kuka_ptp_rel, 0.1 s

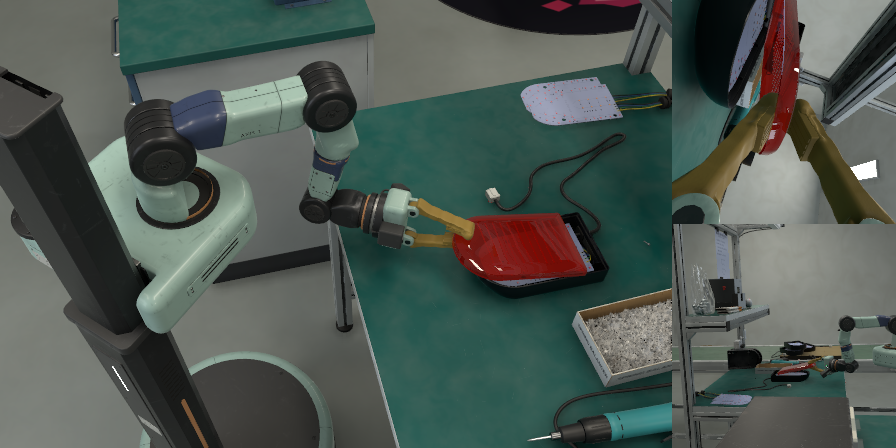R joints 41 79 116 33 -98 93, 276 -343 84, 29 -95 -6, 10 -3 99, 6. Torso joints 677. Camera -340 -560 908, 51 37 -78, 54 -84 -4

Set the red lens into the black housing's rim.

PTP_REL {A1 0.00, A2 1.53, A3 -1.17, A4 0.11, A5 0.21, A6 1.35}
GRIP(0.1)
